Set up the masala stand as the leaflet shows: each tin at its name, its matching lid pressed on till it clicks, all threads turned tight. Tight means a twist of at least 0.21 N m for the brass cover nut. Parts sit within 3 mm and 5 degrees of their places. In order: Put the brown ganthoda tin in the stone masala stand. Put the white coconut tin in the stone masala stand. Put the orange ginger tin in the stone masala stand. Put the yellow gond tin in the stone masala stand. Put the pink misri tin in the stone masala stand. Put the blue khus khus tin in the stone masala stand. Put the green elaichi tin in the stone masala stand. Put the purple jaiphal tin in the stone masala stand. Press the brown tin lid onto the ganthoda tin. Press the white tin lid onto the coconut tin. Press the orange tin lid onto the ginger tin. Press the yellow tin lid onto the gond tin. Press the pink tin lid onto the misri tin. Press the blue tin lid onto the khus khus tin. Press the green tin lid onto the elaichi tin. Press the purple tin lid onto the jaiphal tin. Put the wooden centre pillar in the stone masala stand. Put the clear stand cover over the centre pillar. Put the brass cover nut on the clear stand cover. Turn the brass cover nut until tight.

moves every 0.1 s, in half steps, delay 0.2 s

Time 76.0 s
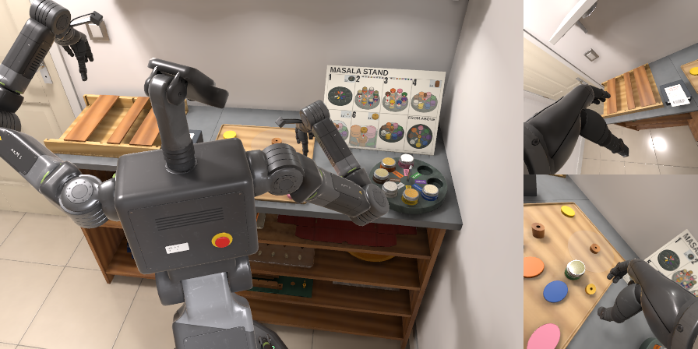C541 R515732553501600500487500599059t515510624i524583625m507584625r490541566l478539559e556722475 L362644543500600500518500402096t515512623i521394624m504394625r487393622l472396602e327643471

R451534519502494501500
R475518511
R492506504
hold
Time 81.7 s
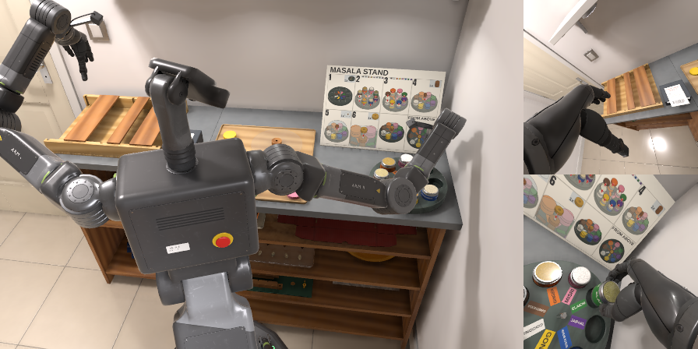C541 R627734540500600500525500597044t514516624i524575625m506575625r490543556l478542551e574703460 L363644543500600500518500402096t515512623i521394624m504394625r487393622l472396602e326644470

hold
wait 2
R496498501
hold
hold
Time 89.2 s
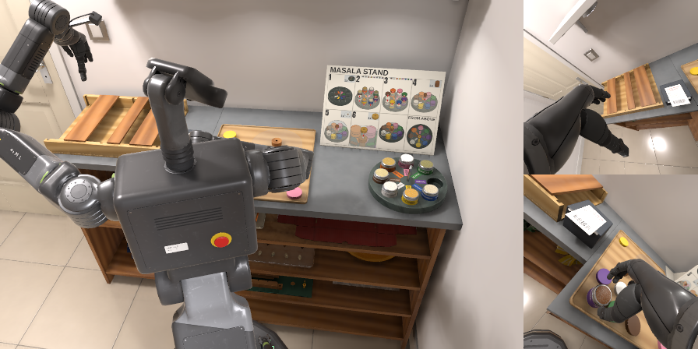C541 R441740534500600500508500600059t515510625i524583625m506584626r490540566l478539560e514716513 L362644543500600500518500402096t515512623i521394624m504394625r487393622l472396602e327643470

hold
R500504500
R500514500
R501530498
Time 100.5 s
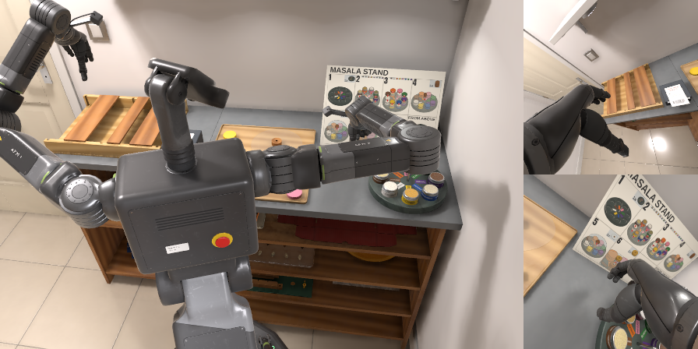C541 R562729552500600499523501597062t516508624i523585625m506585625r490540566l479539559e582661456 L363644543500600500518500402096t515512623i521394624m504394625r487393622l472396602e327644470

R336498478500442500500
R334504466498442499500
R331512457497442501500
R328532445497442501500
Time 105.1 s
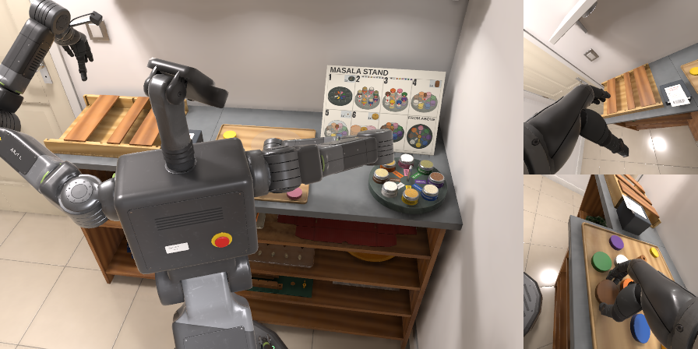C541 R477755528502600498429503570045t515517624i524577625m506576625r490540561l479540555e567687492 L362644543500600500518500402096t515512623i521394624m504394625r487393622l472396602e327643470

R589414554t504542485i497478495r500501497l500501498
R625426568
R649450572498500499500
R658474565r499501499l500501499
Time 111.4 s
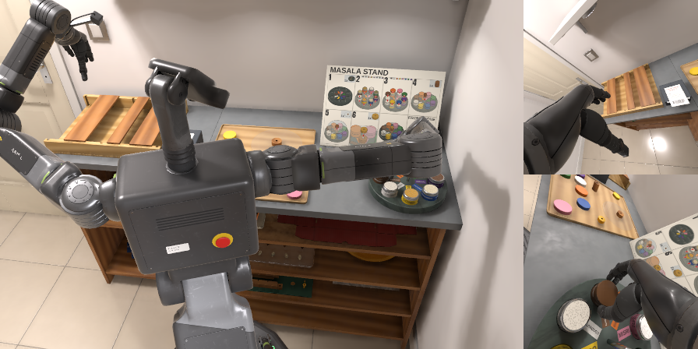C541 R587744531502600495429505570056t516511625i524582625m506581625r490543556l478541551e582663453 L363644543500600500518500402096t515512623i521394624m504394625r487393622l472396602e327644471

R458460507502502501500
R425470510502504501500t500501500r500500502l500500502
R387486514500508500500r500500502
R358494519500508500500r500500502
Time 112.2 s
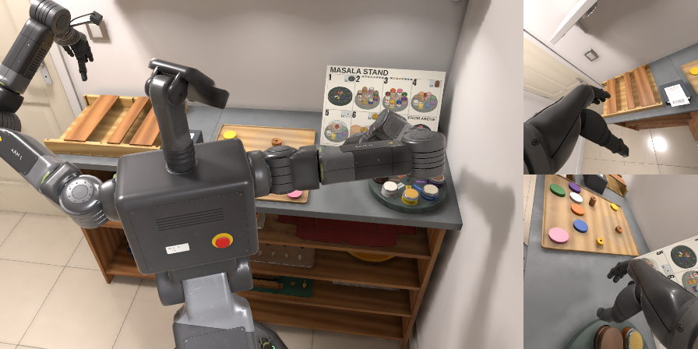C541 R560737535502600496433505574063t515508624i524586625m506585625r490541564l478539558e582659450 L362644542500600500518500402096t515512623i521394624m504394625r487393622l472396602e327644470

R334498521502510501500
R332498523502510501500
R333498523502512501500
R333498523502512501500e460570622
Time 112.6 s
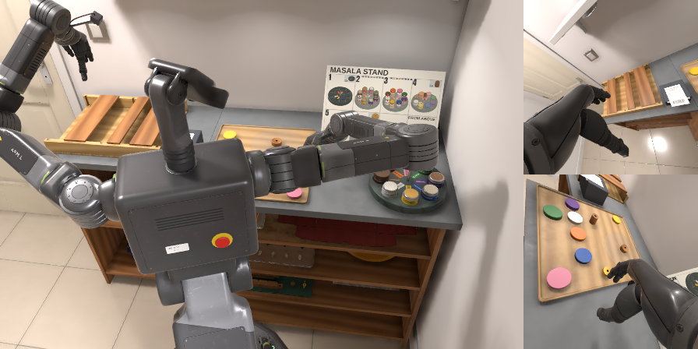C541 R524737540502600497438504578063t515508624i524586625m506585625r490541566l479539559e581665465 L363644543500600500518500402096t515512623i521394624m504394625r487393622l472396602e327644471

R333498523502512501500
R336496522502510501500
R343506520502510501500
R358516519502510501500
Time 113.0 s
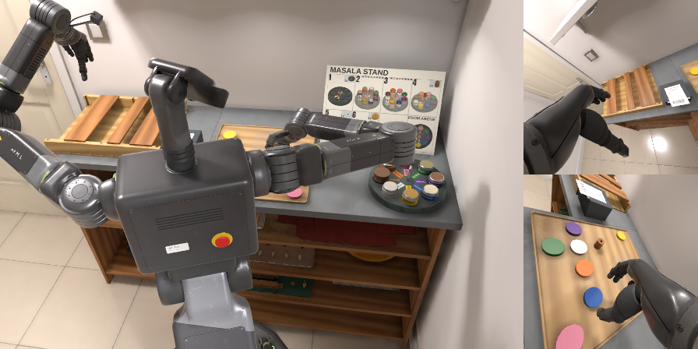C541 R493737544502600497443503582063t515508624i524586625m506585625r490541566l479539559e571679489 L363644543500600500518500402096t515512623i521394624m504394625r487393622l472396602e327643470

R381528514
R410534509500506500500
R441530505e447528539
R470518502
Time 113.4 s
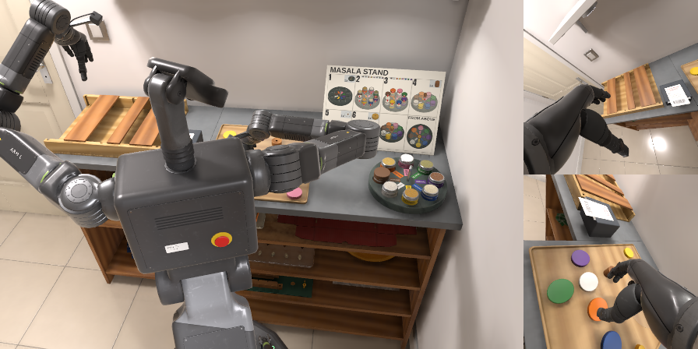C541 R469740547501600497448503585063t515508624i524586625m506585625r490541566l479539559e557689504 L362644543500600500518500402096t515512623i521394624m504394625r487393622l472396602e327643470

R487508500502500501500
hold
hold
R501498498
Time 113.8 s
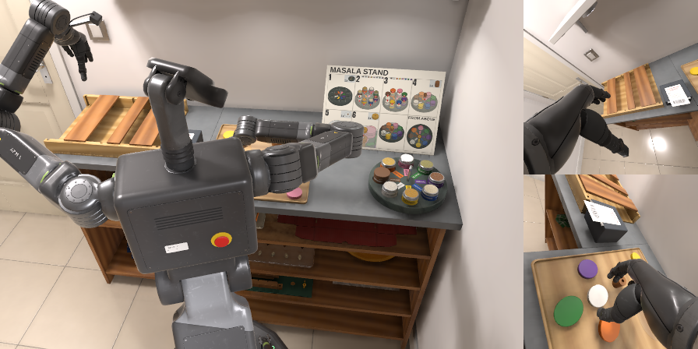C541 R461744548501600497449503586063t515508624i524586625m506585625r490541566l479539559e550693509 L362644543500600500518500402096t515512623i521394624m504394625r487393622l472396602e327643470

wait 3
R501498496
R504498495
hold
hold
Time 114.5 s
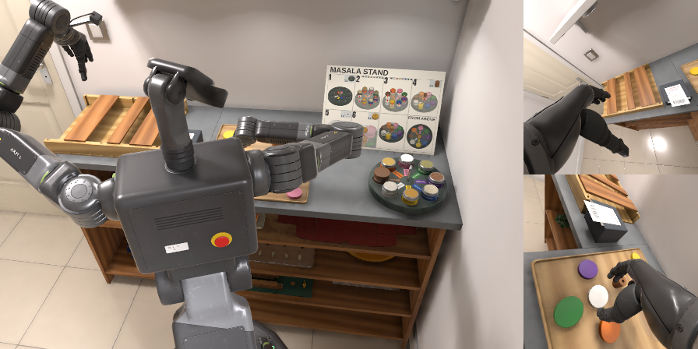C541 R461745548501600498449503586063t515508624i524586625m506585625r490541566l479539559e550693509 L362644543500600500518500402096t515512623i521394624m504394625r487393622l472396602e327643470

hold
R501500498
R501506498
R501522498
R501536498
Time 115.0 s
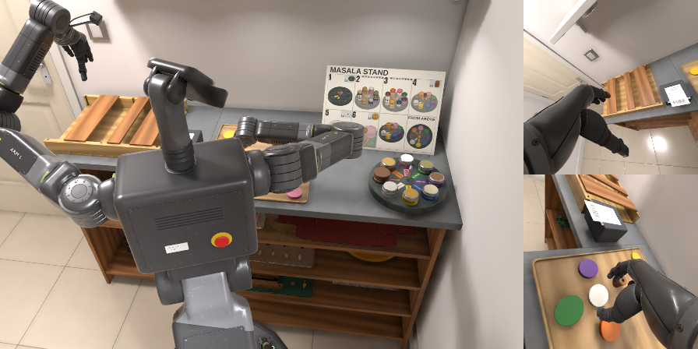C541 R461745548501600498449503586063t515508624i524586625m506585625r490541566l479539559e550693509 L362644543500600500518500402096t515512623i521394624m504394625r487393622l472396602e327643470

R501542498
R499540497
R501530498
R501518498
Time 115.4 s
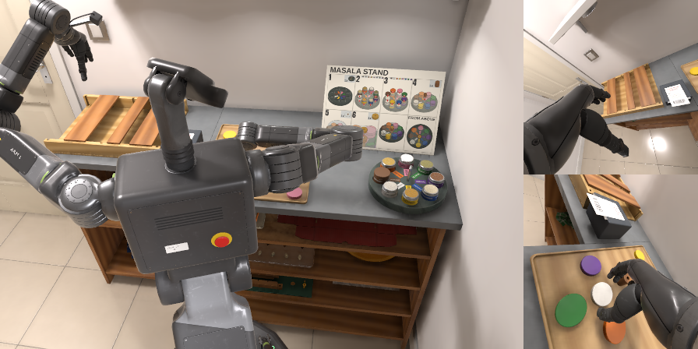C541 R461751548501600498449503586063t515508624i524586625m506585625r490541566l479539559e550696508 L362644543500600500518500402096t515512623i521394624m504394625r487393622l472396602e327643470

hold
hold
hold
Rt500505500i500495500m500495500
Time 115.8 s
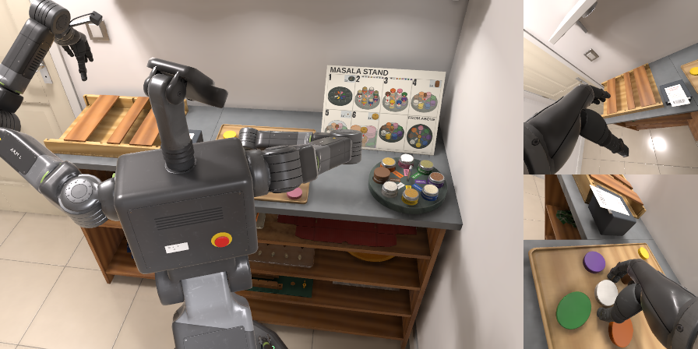C541 R461755548501600498449502586063t515508624i524586625m506585625r490541566l479539559e549698507 L362644543500600500518500402096t515512623i521394624m504394625r487393622l472396602e327643470

hold
Ri500495500m500495500
Rt500504500i500495500m500495500
Rt500504500i500495500m500495500
Rt500504500i500495500m500495500
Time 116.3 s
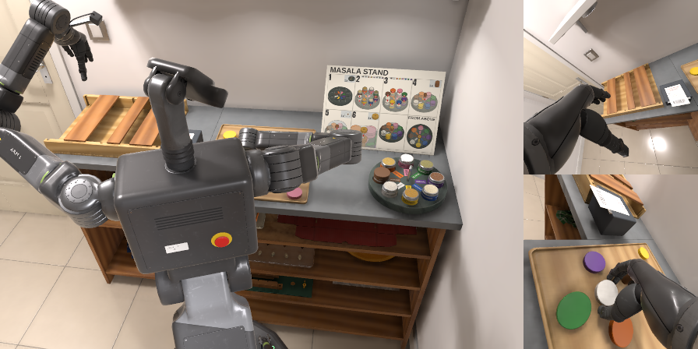C541 R461755548501600498449502586054t515512625i524581625m506581625r490541566l479539559e549698507 L362644543500600500518500402096t515512623i521394624m504394625r487393622l472396602e327643470

Rt500501500i500499500m501500500
Rt501517497i499493499m500493498r500500499l500500499
Rt502533492i498485497m500486496r500500497l500500497
Rt504542486i498479495m499480493
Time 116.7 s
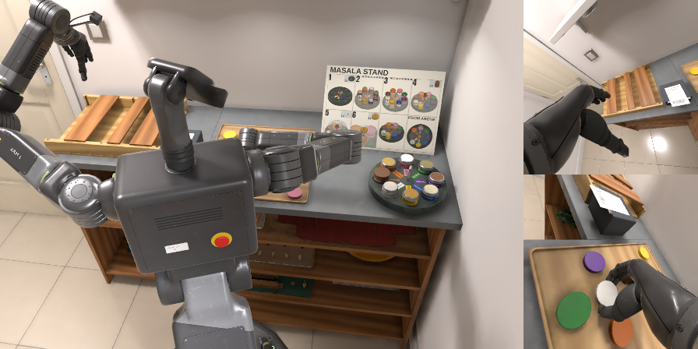C541 R461755548501600498449503586048t515514624i524577626m506577625r490541566l479539559e549698507 L362644543500600500518500402096t515512623i521394624m504394625r487393622l472396602e327643470

R501494498t504540487r500500497l501500497
R501488496t504542486i497476494m500478493r500500497
R510468497500502500500l501501498
R523444495500506500500r500500497l500500498
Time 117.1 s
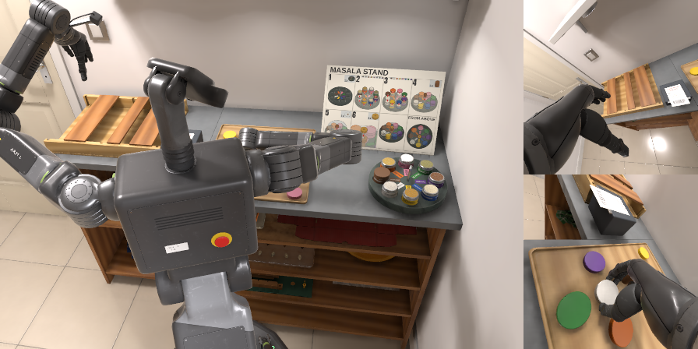C541 R461755548501600498449503586045t515517624i524577625m506576625r490541562l479539556e550697507 L362644543500600500518500402096t515512623i521394624m504394625r487393622l472396602e327643470

R556422492500514500500
R596414486500522500500t504543485r500501497l500500498
R634426480498532499500e593428426
R657450474498538499500e600422399
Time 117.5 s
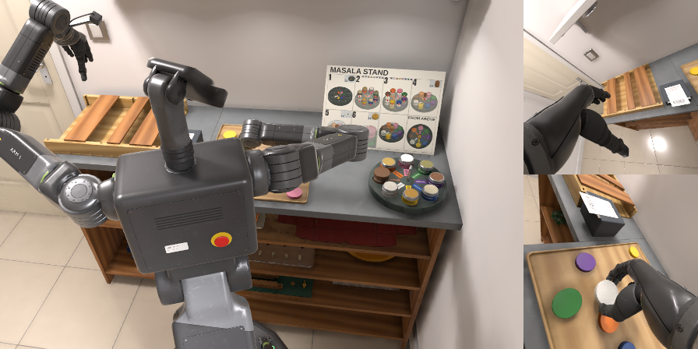C541 R470742547501600498456502590045t515516624i524576625m507575625r490541559l479540553e557691503 L362644543500600500518500402096t515512623i521394624m504394625r487393622l472396602e327643470

R667476469498540499500r499501498l500501499
R670490465498542499500
R667498464498540499500
R667498462498542499500t505543485r500501499l500501499
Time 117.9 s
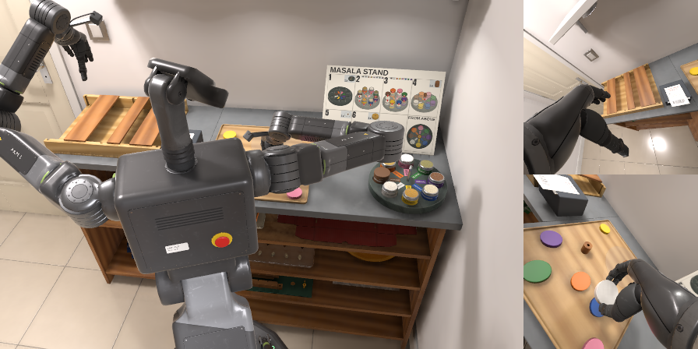C541 R497736543500600497477503597045t515516624i524576625m507575625r490542557l479541552e572679488 L362644543500600500518500402096t515512623i521394624m504394625r487393622l472396602e327643470

R666498460498542499500
R663498457498542499500
R664498453499542497500e501428386
R662498452499540497500
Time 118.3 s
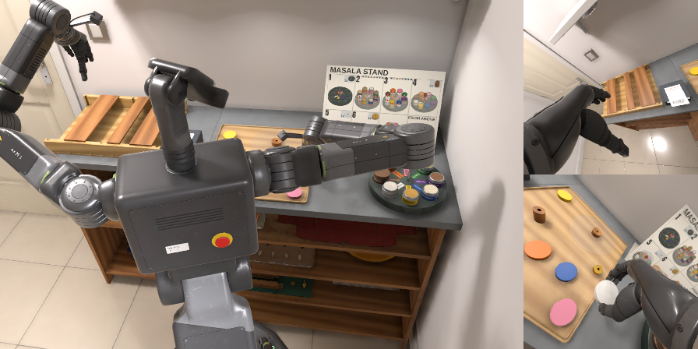C541 R529736535499600496504504600045t515516624i524576625m507575625r490543556l478542551e581664462 L362644543500600500518500402096t515512623i521394624m504394625r487393622l472396602e327644471

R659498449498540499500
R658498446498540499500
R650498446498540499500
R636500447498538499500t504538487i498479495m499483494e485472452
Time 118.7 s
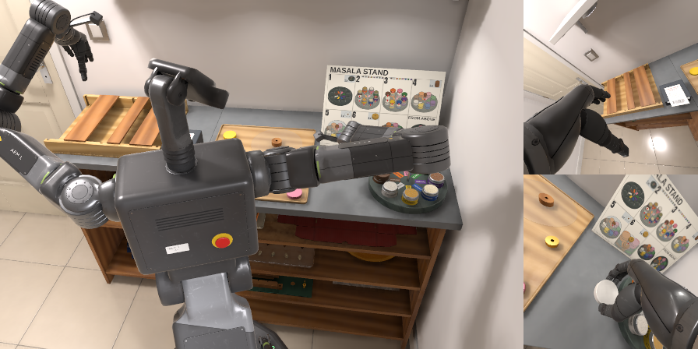C541 R560736526498600495531505595044t516517624i524576625m507575625r490543556l478542551e581650442 L363644542500600500518500402096t515512623i521394624m504394625r487393622l472396602e327644471

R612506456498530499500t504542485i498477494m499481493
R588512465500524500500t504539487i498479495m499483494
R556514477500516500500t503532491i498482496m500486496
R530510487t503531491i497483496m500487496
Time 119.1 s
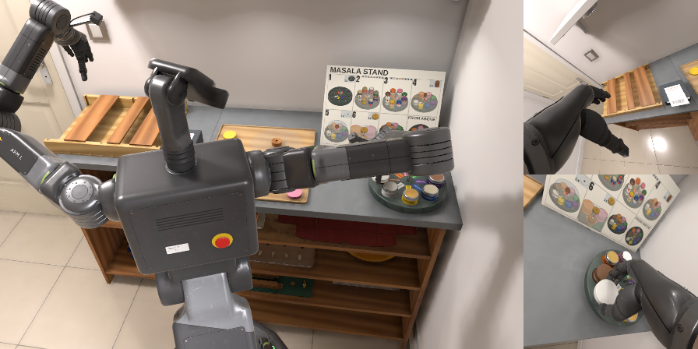C541 R585737517497600495552506585043t516517624i525576625m506574625r490543556l478542551e578644433 L363644542500600500518500402096t515512623i521394624m504394625r487393622l472396602e327644471

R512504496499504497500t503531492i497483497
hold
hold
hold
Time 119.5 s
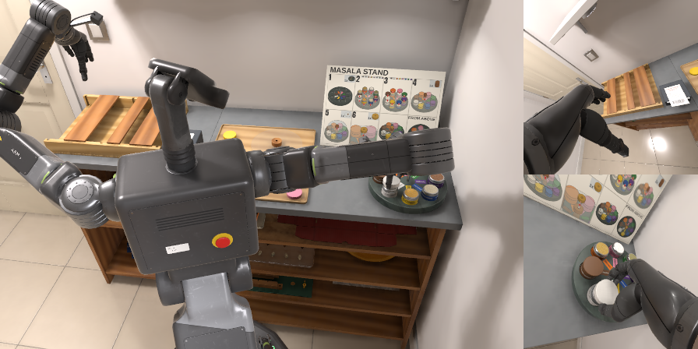C541 R592739514497600495557506582044t516517624i524576625m506574625r490543556l478542551e577643432 L363644542500600500518500402096t515512623i521394624m504394625r487393622l472396602e327644471

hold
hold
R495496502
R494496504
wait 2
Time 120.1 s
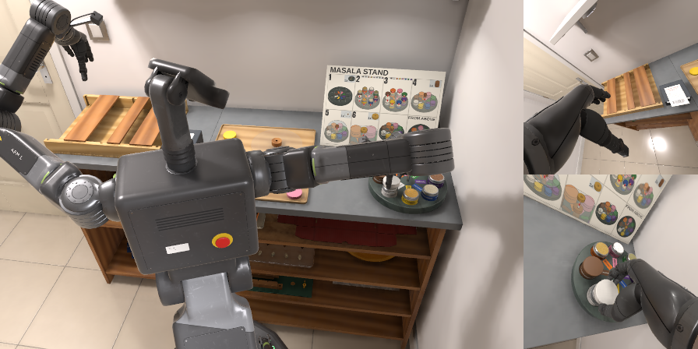C541 R591739514497600495557506582044t516516624i524576626m506574625r490543556l478542551e577644432 L363644542500600500518500402096t515512623i521394624m504394625r487393622l472396602e327644471

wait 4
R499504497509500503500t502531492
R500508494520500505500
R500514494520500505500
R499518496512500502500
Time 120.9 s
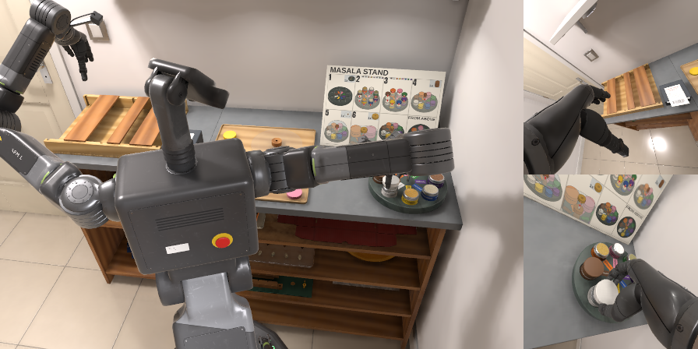C541 R591739515497600496557505582044t516516624i524576626m506574625r490543556l478542551e577644432 L363644543500600500518500402096t515512623i521394624m504394625r487393622l472396602e327644471

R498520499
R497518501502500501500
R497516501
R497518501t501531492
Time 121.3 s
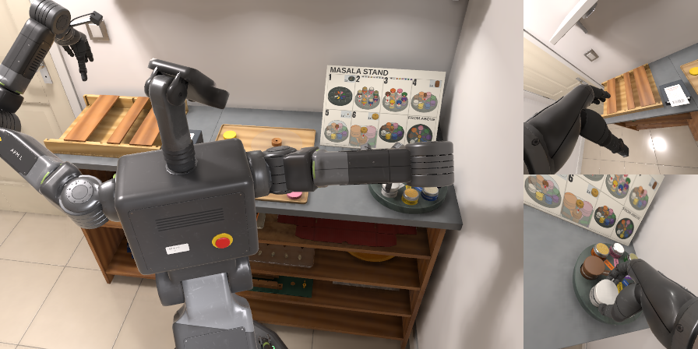C541 R591743514494600506557498582044t516516624i524576626m506574625r490543556l478542551e578649428 L363644542500600500518500402096t515512623i521394624m504394625r487393622l472396602e327644471

R498516499m500488497
R498520499t502535490i498481496m500486496
R498520499t503538488i498479495m500483495
Rt504542485i498477494m500481493
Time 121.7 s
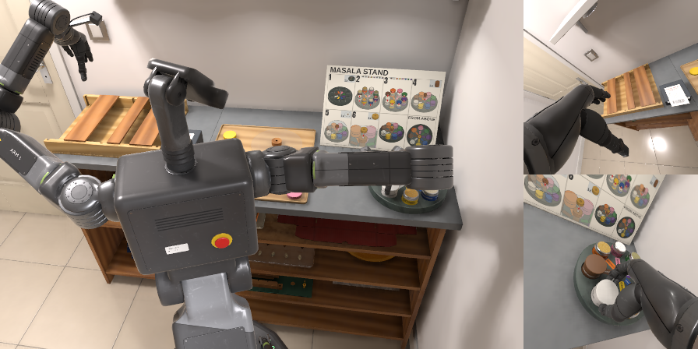C541 R591745514494600507557497582044t515517624i524576626m506574625r490543556l478542551e578651428 L362644542500600501518501402096t515512623i521394624m504394625r487393622l472396602e327644471

R498508499
R497498501
R497490501
R497484501
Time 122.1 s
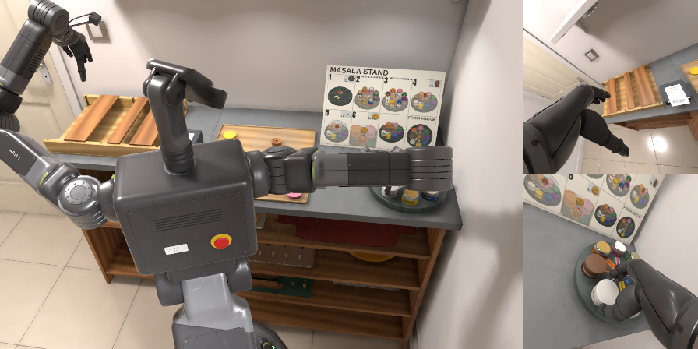C541 R591745514495600507557497582043t515517624i525576625m506574624r490543556l478542551e578651428 L362644542500600501518501402096t515512623i521394624m504394625r487393622l472396602e327644471

R497482501t504539487i497479495m499482494
Rt503531492i497484497m499486497
Rt503530492
Rm500486496
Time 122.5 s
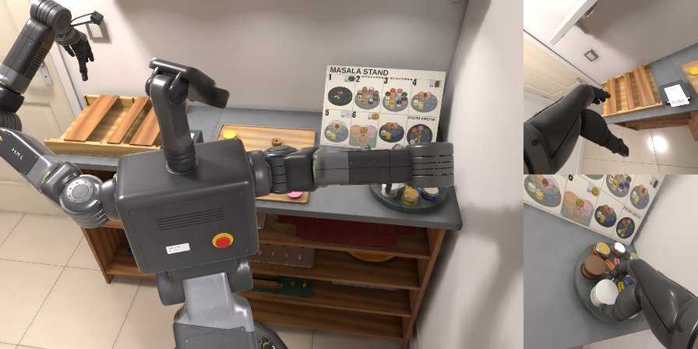C541 R591743514494600506557498582043t515517624i525576625m506574624r490543556l478542551e578649428 L363644543500600500518500402096t515512623i521394624m504394625r487393622l472396602e327644471

hold
hold
R498504499t501516498i499491499m500493498
R498508499t499500500i500499500m500499500
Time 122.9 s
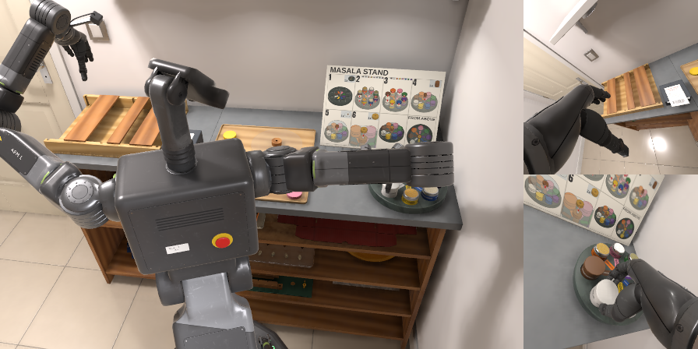C541 R591743514494600506557498582044t515517624i524577626m505575625r490543556l478542551e578648428 L363644542500600500518500402096t515512623i521394624m504394625r487393622l472396602e327644471

R498510499t500499500i500501500m500501500
R497506501t500499500i500502500m500502500
Rt501499500i500502500m500502500
Rt500499500i500503500m500503500
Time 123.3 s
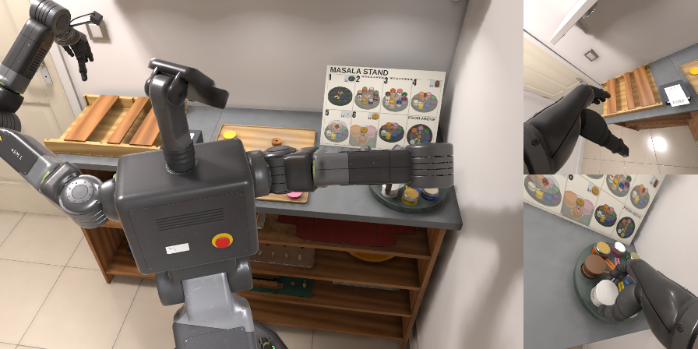C541 R591744514494600506557498582048t514514624i524578626m505576625r490543556l478542551e578650428 L363644542500600500518500402096t515512623i521394624m504394625r487393622l472396602e327644471

R497490501t500493500i500508500m500508500r500499504l500499503
R496482501m501508500r500499503
R488468504500498500500t500496500i500503500r500498506l501498506
R475458511500494500500r500499504
